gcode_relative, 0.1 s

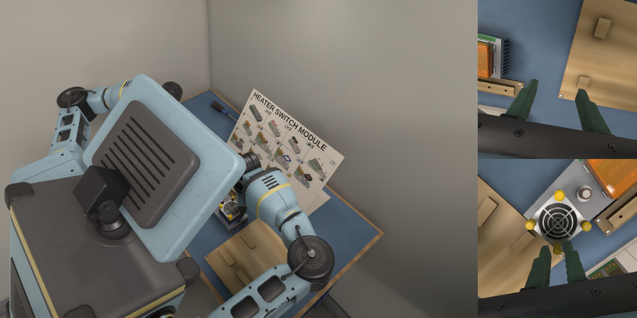R 468 12 93, 2 0 -100, 52 86 1, 20. L 445 355 127, 1 -1 -100, 2 100 -1, 55. Base. Camera 90 -377 973, 43 48 -76, 77 -64 4

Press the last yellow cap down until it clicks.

T1 G91 G1 X-0.1 Y0.1 Z3.8
